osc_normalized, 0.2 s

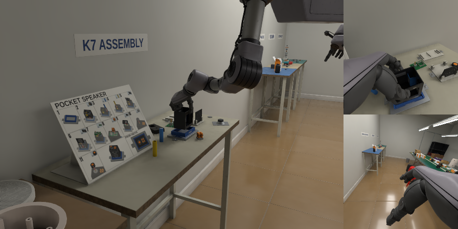R 500 -596 354, 49 1 -87, 38 -90 20, 96, tips 15 -12 123, 26 105 124, 5 106 125, -16 106 122, -40 102 103. L 372 374 131, 32 -30 -90, -69 -73 0, 55, tips 15 -12 124, 24 -82 125, 5 -82 125, -12 -42 56, -28 -39 51. Base. Camera -911 817 491, 92 -28 -27, -29 -96 0

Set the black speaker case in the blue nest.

[0.000, 0.000, 0.000, 0.000, 0.000, 0.000, -1.00, 0.000, 0.000, 0.000, 0.000, 0.000, 0.000, 0.000, 0.000, 0.000, 0.000, 0.000, 0.000, 0.000, 0.000, 0.000, 0.015, -0.002, -0.013, 0.002, -0.001, -0.033, 0.17, 0.000, 0.000, 0.000, 0.000, 0.000, 0.000, 0.000, 0.000, 0.000, 0.000, 0.000, 0.000, 0.000, 0.000, 0.000, 0.000, 0.000, 0.000]
